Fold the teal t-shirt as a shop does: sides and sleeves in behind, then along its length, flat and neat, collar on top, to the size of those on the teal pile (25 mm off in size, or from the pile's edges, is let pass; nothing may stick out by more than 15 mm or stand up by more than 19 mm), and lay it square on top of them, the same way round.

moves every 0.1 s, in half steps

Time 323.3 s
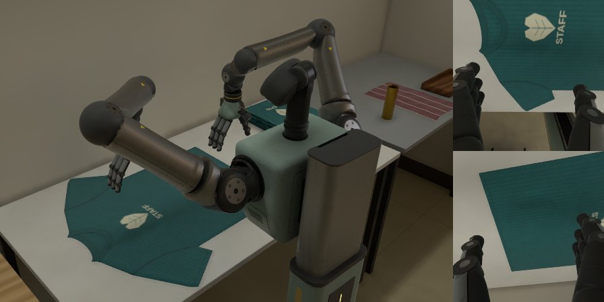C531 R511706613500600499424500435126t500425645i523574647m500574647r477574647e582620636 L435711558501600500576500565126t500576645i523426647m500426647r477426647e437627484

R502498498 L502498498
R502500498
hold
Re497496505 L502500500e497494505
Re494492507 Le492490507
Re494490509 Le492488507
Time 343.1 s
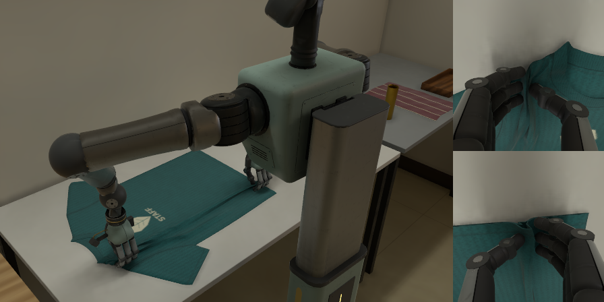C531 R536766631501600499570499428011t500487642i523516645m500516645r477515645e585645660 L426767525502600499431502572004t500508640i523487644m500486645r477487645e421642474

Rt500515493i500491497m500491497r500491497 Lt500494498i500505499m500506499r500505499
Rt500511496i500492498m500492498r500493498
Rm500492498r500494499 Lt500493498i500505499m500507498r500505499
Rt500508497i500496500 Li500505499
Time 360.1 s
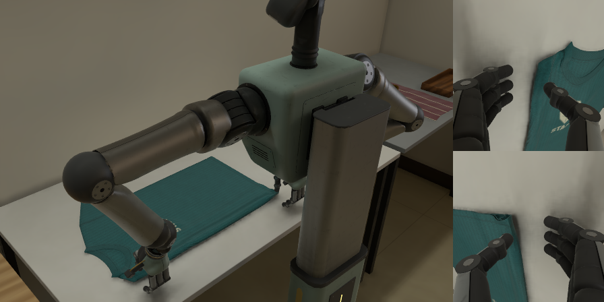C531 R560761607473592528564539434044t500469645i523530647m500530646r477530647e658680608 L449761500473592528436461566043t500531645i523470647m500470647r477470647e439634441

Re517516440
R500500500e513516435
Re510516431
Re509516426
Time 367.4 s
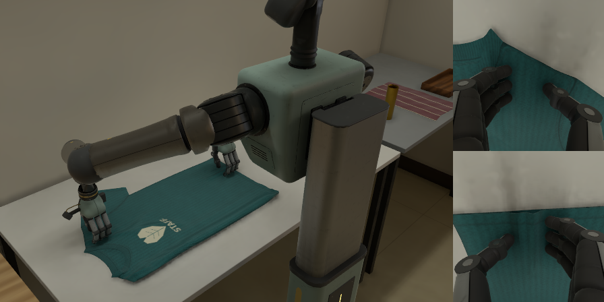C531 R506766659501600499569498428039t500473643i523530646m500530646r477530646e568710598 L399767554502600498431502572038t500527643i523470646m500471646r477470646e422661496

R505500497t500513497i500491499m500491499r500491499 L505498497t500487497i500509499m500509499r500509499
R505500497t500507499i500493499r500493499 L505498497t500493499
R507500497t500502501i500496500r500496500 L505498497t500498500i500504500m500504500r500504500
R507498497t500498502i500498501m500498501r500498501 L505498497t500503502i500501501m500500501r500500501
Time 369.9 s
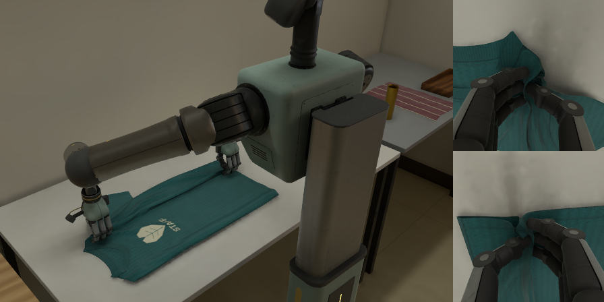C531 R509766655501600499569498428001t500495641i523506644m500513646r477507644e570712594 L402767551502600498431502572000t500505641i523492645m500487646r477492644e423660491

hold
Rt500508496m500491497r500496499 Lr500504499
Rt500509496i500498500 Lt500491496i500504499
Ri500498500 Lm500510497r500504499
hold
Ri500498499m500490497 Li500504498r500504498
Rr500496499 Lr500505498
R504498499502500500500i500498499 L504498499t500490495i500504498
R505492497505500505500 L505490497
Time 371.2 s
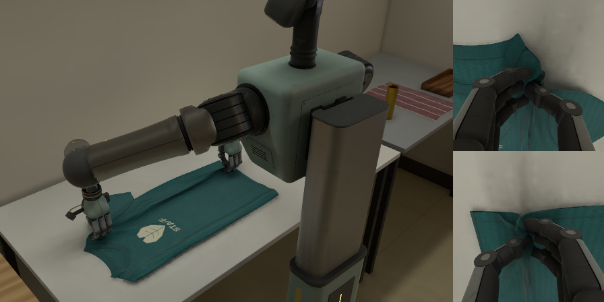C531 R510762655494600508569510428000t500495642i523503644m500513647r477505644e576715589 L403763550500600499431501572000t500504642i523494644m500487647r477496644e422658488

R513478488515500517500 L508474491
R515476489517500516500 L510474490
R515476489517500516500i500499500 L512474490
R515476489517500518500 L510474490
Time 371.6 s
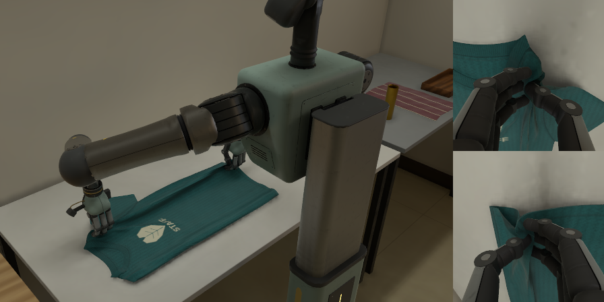C531 R512758653483597519567525430000t500495642i523503643m500513647r477505644e587717583 L404758548500600500431500572000t500504642i523495645m500487647r477496644e422655485

R513478488517498518500 L510474490
R515478489517498518500 L510474490
R515478489517500518500 L510474490
R515478489517500518500r500496499 L512474490
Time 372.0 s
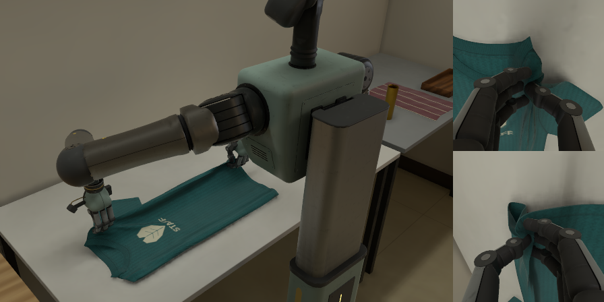C531 R514753651471591531563542435000t500495642i523502644m500513647r477505644e603717582 L406753546500600500431500572000t500504642i523495644m500487647r477496644e422652481

R513480488515500515500 L510478490
R508488493508500510500 L508486493
R505496497
hold
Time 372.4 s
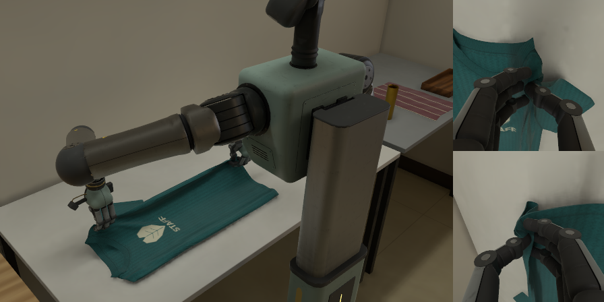C531 R516749649463585538559553439001t500495642i523502644m500513647r477504645e616714588 L408749545500600500431500572000t500504642i523495644m500487647r477496644e422651479

hold
hold
hold
hold
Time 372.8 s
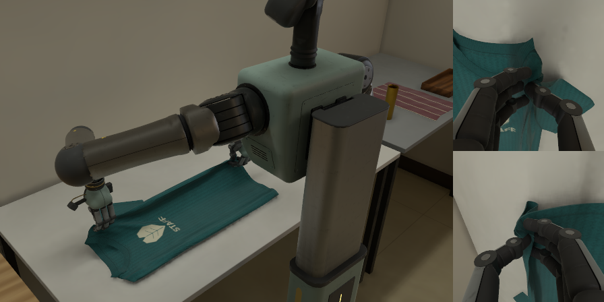C531 R516750649463585538559553439001t500495642i523502644m500513647r477504645e616714588 L407750545500600500431500572000t500504642i523495644m500487647r477496644e422651479

hold
hold
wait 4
Re505496517
Re511490537
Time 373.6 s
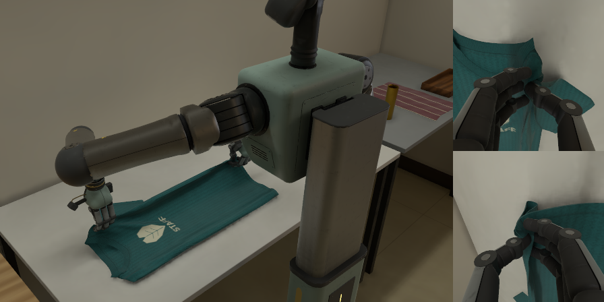C531 R516749649463585538559553439001t500495642i523502644m500513647r477504645e617714589 L407750545500600500431500572000t500504642i523495644m500487647r477496644e422651479

Re513486548 L502498500
Re513484554
R502500500500500500500e512480560
Re510476561
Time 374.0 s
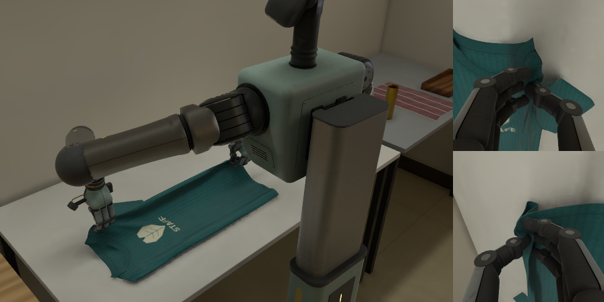C531 R515749649463585539559553439001t500495642i523502644m500513647r477504645e620709602 L407750545500600500431500572000t500504642i523495644m500487647r477496644e422651479

Re507472565
Re505468564
R504500501e504464568
Re502460568
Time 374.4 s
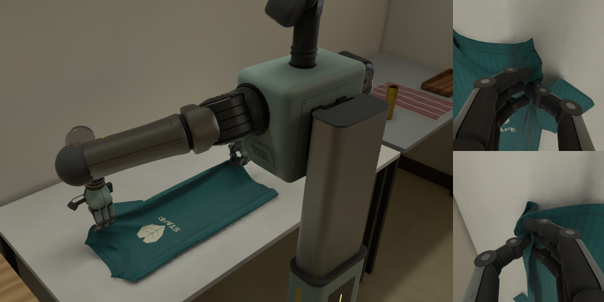C531 R515749649463584539559554439001t500495642i523502644m500513647r477504645e622702617 L407750545500600500431500572000t500504642i523495644m500487647r477496644e422651479

Re498456567
R504498499e494454566
Re491452562
R504498501500500500500e488450559
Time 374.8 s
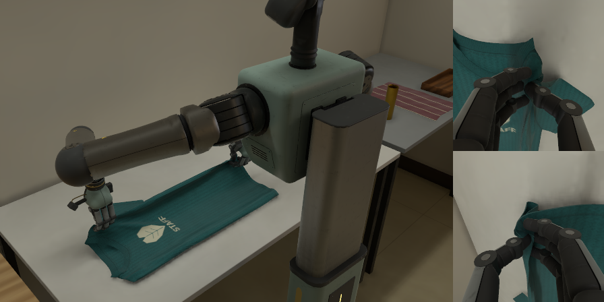C531 R515749649463584539559554439001t500495642i523502644m500513647r477504645e622691631 L407750545500600500431500572000t500504642i523495644m500487647r477496644e422651479

Re485450554
Re484450550
Re480450547
Re478450545
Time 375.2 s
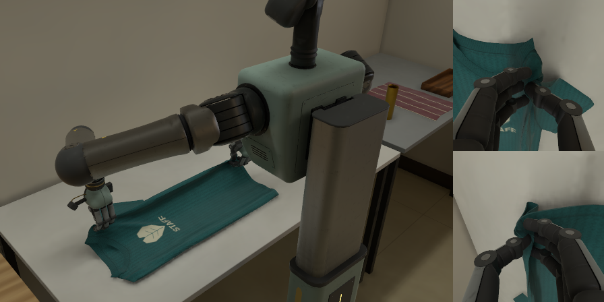C531 R515749649463584539559554440001t500495642i523502644m500513647r477504645e619680642 L407750545500600500431500572000t500504642i523495644m500487647r477496644e422651479

Re477450540
Re474450537
R504500501e472450535
Re471452531
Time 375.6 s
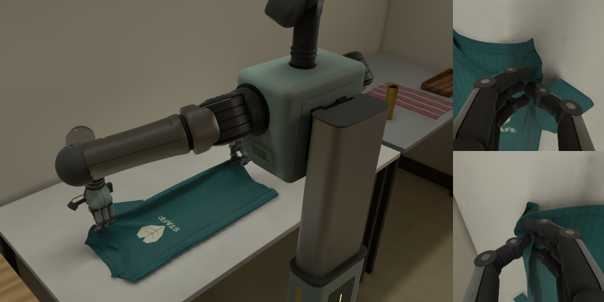C531 R515749649463584539559554440001t500495642i523502644m500513647r477504645e614669651 L407750545500600500431500572000t500504642i523495644m500487647r477496644e422651479

Re467448530
Re464450527
Re462450525
Re459448522
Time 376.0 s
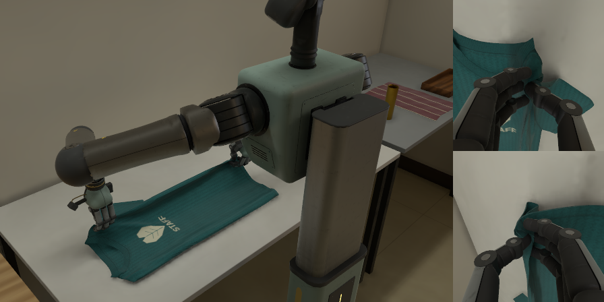C531 R515750649463584539559554440001t500495642i523502644m500513647r477504645e607658657 L407750545500600500431500572000t500504642i523495644m500487647r477496644e422651479

R504498501
Re487484505
hold
hold
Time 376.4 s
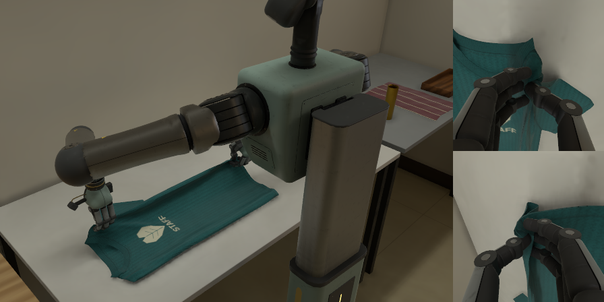C531 R516749649463584538559554440001t500495642i523502644m500513647r477504645e603653659 L407750545500600500431500572000t500504642i523495644m500487647r477496644e422651479

hold
R502496498498502500500 L502496498
R508486493495502495500t500515492i500496498m500486495r500494497 L508484491500500498500t500486492i500506497m500514494r500505498
R513472486490500490500t500517491i500495498m500485495r500493497 L513472484t500484491m500515494r500506498
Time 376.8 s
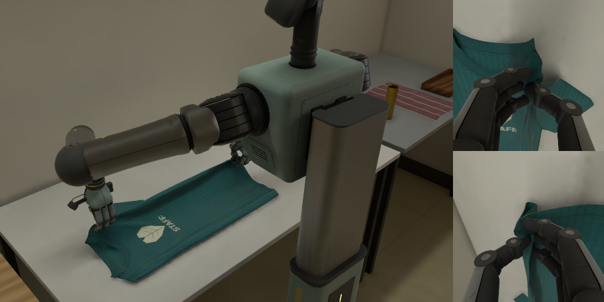C531 R516748648464586537559551438000t500495642i523502643m500513647r477504645e603652659 L408749544501600500431501572000t500504642i523495644m500487647r477496644e422650478

R518466483488500487500 L517468479501500496500i500506497
R520466484486500487500t500517490m500484494 L519468479
R517468485486500487500i500497499m500483494r500493497 L516468481501500496500t500485491i500502499m500516494
R517468487488500487500t500517490 L516466481501500496500r500505498
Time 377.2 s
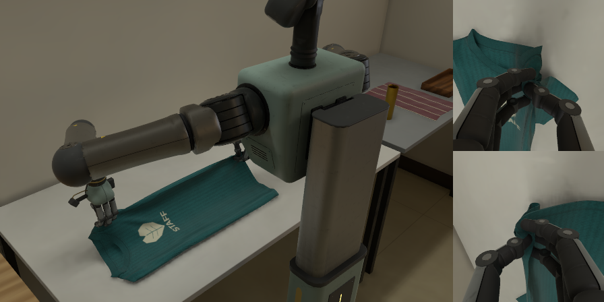C531 R520741645473592528564539434000t500496642i523499642m500514647r477503644e600647660 L411742540503600500431502572000t500503641i523500642m500487647r477497644e423647473

R517468485488500487500 L516466481501500496500
R517466485486500487500 L516468481501500496500i500501500
R519468486486502487500 L518468481501500496500
R520468484486502487500e485466505 L519468479501500496500
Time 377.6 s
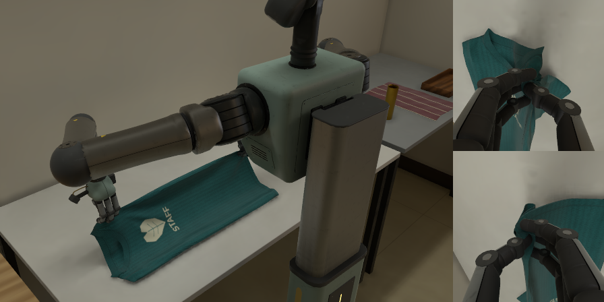C531 R524735641482596519567526431000t500496642i523498642m500514647r477503644e598642661 L415735537506600501431503572000t500502641i523501642m500486647r477498644e424643467

R520468482488500489500m500482493e483456503 L521468478501500494500
R521470480490500490500e483452503 L521468476501500494500i500501500m500517494
R523472478490500490500e489454504 L524470474501500496500
R523470476490500490500e490456500 L524472474501500496500e504494491
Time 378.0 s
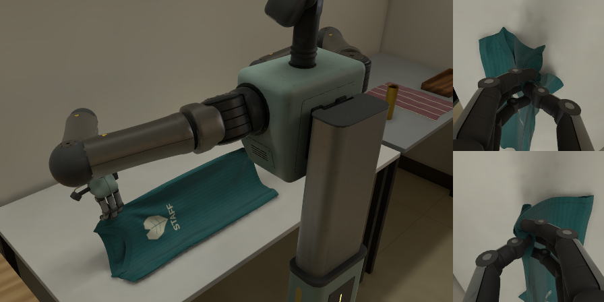C531 R528728637490599511569515429000t500496642i523498642m500514647r477503644e596632662 L419728532510599502431505572000t500502641i523502642m500486647r477498644e426639461

R523470478490500490500e492456500 L523470476501500494500e509484477
R525472479490500490500e492454498 L524470474501500494500t500485491
R523472478490500490500e496454499 L523470476501500494500
R523470476488500489500e496456497 L524470474501500494500
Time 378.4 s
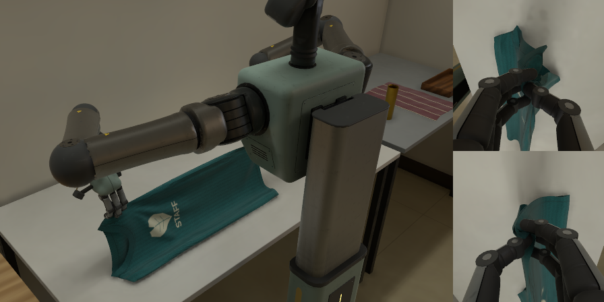C531 R533722632497600503569504428000t500496642i523498642m500514648r477503644e594622662 L424722527514599503431507572000t500502641i523502642m500486648r477498644e429635456

R523470476488500489500e495456495 L524470474501500494500
R523470476489500492500e497466493 L524470474
R526474475493500492500 L526474475501500496500r500505498
R530476476495500495500 L528476473501500494500
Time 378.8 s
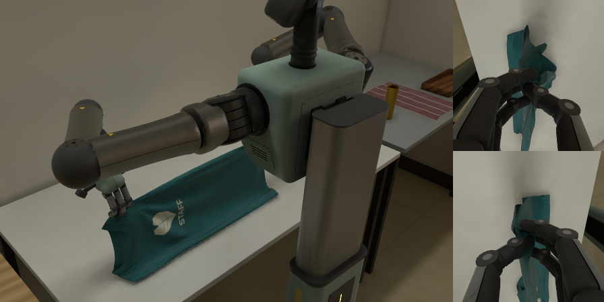C531 R538716626504600496569494428000t500497642i523498642m500514648r477503644e594615661 L429716521517598504431509572000t500502641i523502642m500486648r477498644e433631449

R530478474496500497500e511480496 L528476471501498494500
R530480474496500497500e508468493 L528476471501498494500m500518493
R528478473496500497500e508472493 L527478471
R526478473496500497500 L527478471501500496500
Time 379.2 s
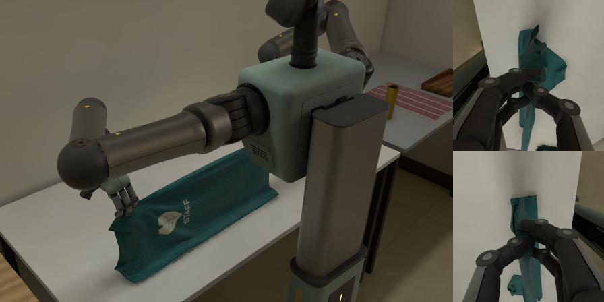C531 R544711621506600494569491429000t500497642i523498642m500514648r477503644e597610659 L435711515521598506431511571000t500502641i523502642m500486648r477498644e438627442

R528478473496500497500 L528478473501500494500
R528480475 L526480475501500494500
R517488485498500498500 L516486483
R507496495 L508494493e503492496
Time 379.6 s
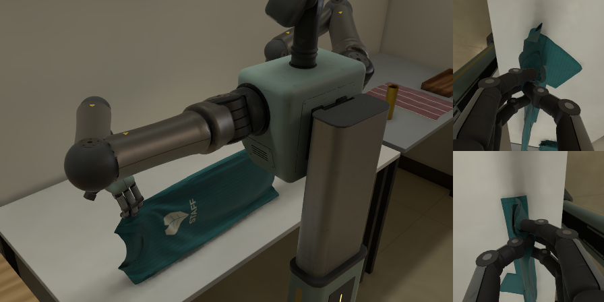C531 R549707616508599492569489429000t500497642i523498642m500514648r477503644e599608659 L440707510524597507431512571000t500502641i523502642m500486648r477498644e443624437

Le498494502
hold
hold
hold
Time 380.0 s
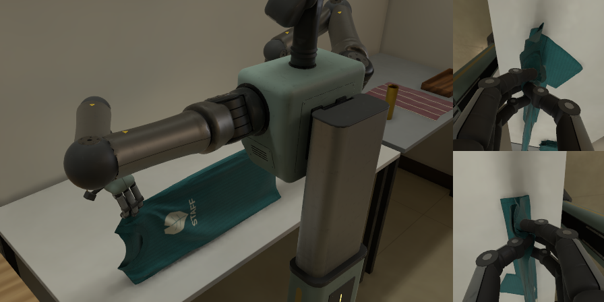C531 R548707616509599492569488429000t500497642i523498642m500514648r477503644e599608659 L439707510524597507431512571000t500502641i523502642m500486648r477498644e443623437

hold
hold
hold
hold
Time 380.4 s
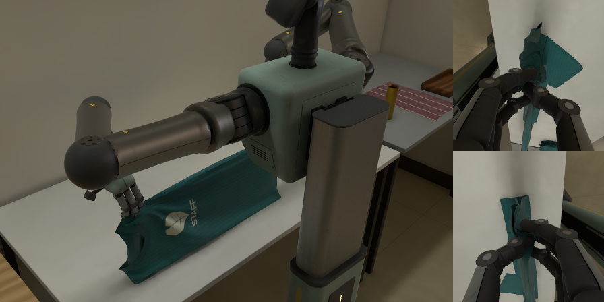C531 R548707616509599492569488429000t500497642i523498642m500514648r477503644e599608659 L440707510524597507431512571000t500502641i523502642m500486648r477498644e443623437

hold
hold
hold
hold
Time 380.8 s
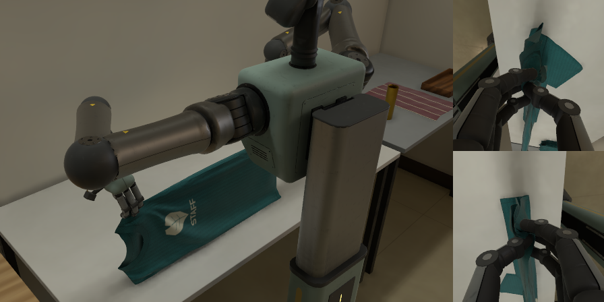C531 R548707616509599492569488429000t500497642i523498642m500514648r477503644e599608659 L440707510524597507431512572000t500502641i523502642m500486648r477498644e443623437

hold
hold
hold
hold
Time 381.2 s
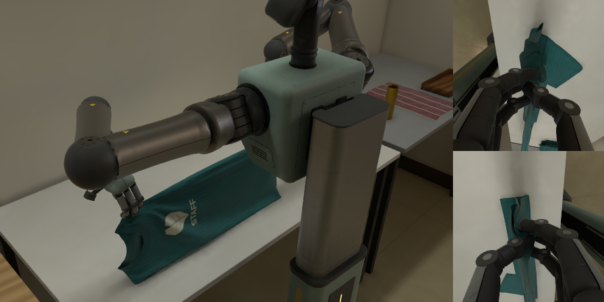C531 R548707616509599492569488429000t500497642i523498642m500514648r477503644e599608659 L440707510524597507431512571000t500502641i523502642m500486648r477498644e443623437

hold
hold
hold
hold
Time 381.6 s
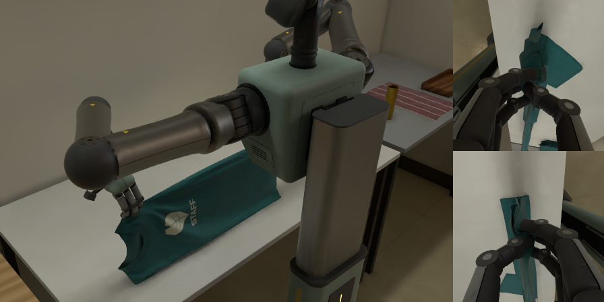C531 R548707616509599492569488429000t500497642i523498642m500514648r477503644e599608659 L440707510524597507431512572000t500502641i523502642m500486648r477498644e443623437

hold
hold
hold
hold
R505490497496502497500 L503490496499500494500
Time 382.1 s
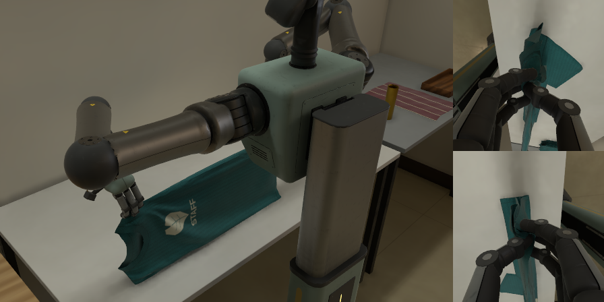C531 R548707616509599492569488429000t500497642i523498642m500514648r477503644e599608659 L440707510524597507431512572000t500502641i523502642m500486648r477498644e443623437

R507484495493502494500 L505484495499498487500
R507482495493500494500 L506482493499498485500e495494503
R507482495493500494500 L505482495501500486500e496488507
L505488497500500492500e496494501
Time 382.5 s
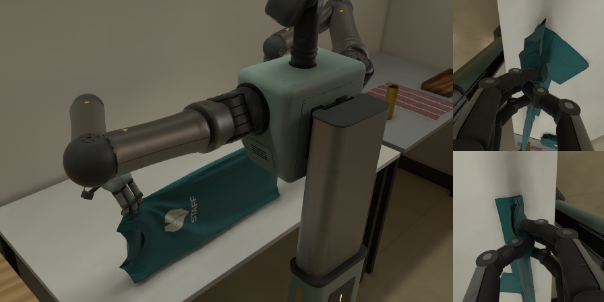C531 R549704615512598487568482429000t500497642i523498642m500514648r477503644e600606658 L440704509533594507432519571000t500502641i523502642m500486648r477498644e442622438

R504498501498500498500 L504496499
R502508500 L502506500
R502520500 L502518500
R502524502 L500522500
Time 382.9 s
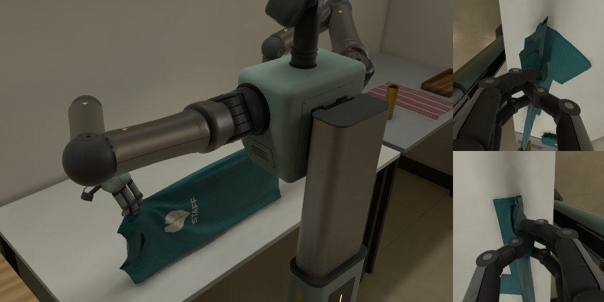C531 R549705614514598486568480429000t500497642i523498642m500515648r477503644e598608659 L440705509535594506432520571000t500502641i523502642m500486648r477498644e442622439

R501524504 L500522502
R494524509 L494524509
R489526514 L488526516499500504500
R486528518e483510503 L486526518497500504500
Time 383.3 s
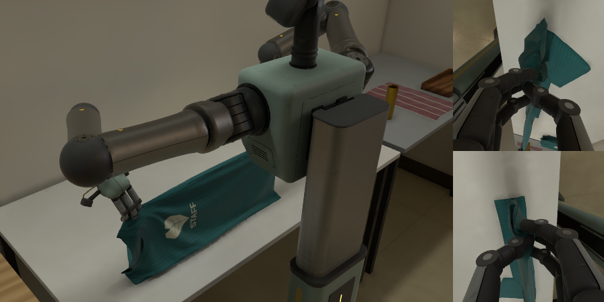C531 R547711616514598486568480429000t500497642i523498642m500515648r477503644e596611660 L439712511534594506432520571000t500502641i523502642m500486648r477498644e439625441

R486528519 L484526517497500504500
R484528519500500500500 L484526519497500504500
R484528519 L483526521495502503500
R483528521498500500500 L483526521493502503500
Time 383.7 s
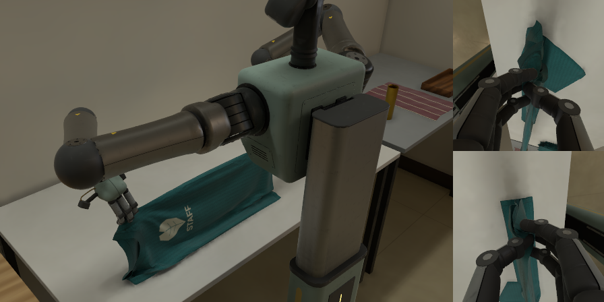C531 R544717620515598486568480429000t500497642i523498642m500515648r477503644e592614660 L435717515533594504432521571000t500502641i523502642m500486648r477498644e434630447

R483526521 L483526521
R486526519498500498500 L483524521495500503500e477522534
R486526519498500498500 L486524519493502503500e476514538
R486526519 L484524519493502503500e475512544
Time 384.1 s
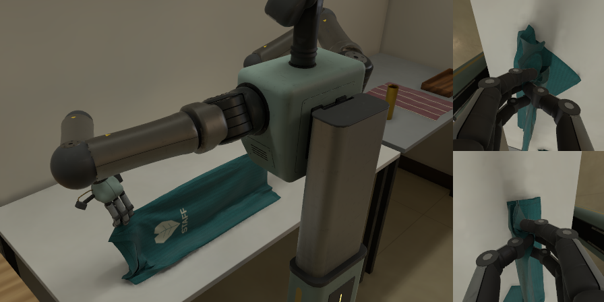C531 R540723625516597484568477430000t500497642i523498642m500515648r477503644e587618661 L431724519532595499433523570000t500502641i523502642m500486648r477498644e429635455

R483526521498500500500 L483526521495502503500e479514541
R483526521498500498500 L484526519495500503500e482512537
R484528519498500498500 L484526519495500503500
R484526519 L483524521495502503500
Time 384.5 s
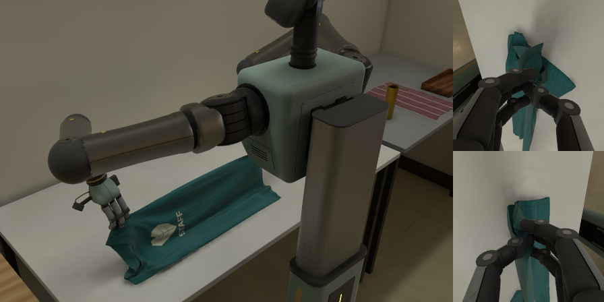C531 R535731630518597482567475430000t500497642i523498642m500515648r477503644e582621661 L426731524530595494433525570000t500502641i523502642m500486648r477498644e425638463

R485526521498500500500 L486526519494502501500r500505497
R485526521498500500500 L486526519494500501500e484508546
R484528519498500498500 L485526521495500503500e484500546
R484526519 L483524521495502503500e486498546
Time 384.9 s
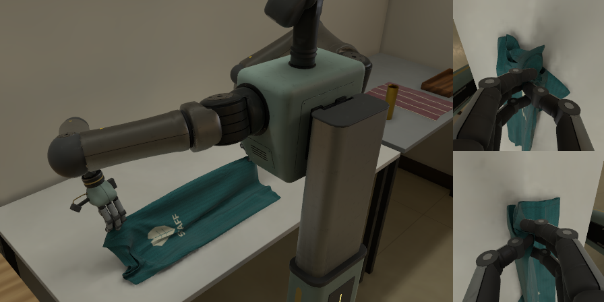C531 R531736634519596481567473431000t500497642i523498642m500515648r477503644e577625660 L423736528529595490434528569000t500502641i523502642m500486648r477498643e422640473

R484526519498500500500 L484526519493502503500e485502554
R483526521498500500500 L484526519e487500550
R485526521498500498500 L483524521495500503500e489500551
R486524518498500498500 L486522519495502503500e489498555
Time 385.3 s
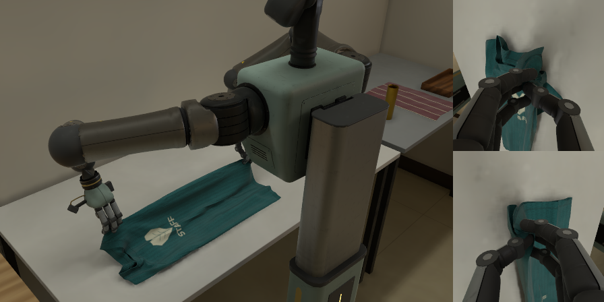C531 R526743639521596479567470432000t500497642i523498642m500515648r477503644e571629659 L418743533528595485434530569000t500501641i523502642m500486648r477499643e419640483

R486520518 L486520518496502501500e491496553
R486516518498502500500 L487516516496500499500e494496550
R486518518498500498500 L487516516496500501500e496496550
R486518518498500498500 L488518516496500501500
